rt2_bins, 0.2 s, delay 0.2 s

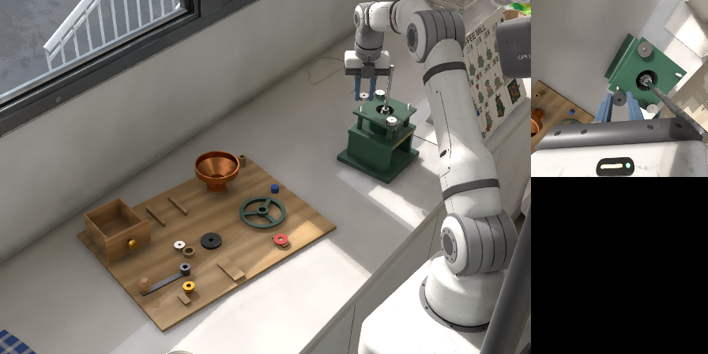R 598 -384 218, -2 -2 -100, -75 -66 3, 25. Base. Camera -281 953 1233, 52 -57 -64, -73 -69 2

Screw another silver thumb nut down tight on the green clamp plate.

0 128 128 127 128 128 128 255 128 128 128
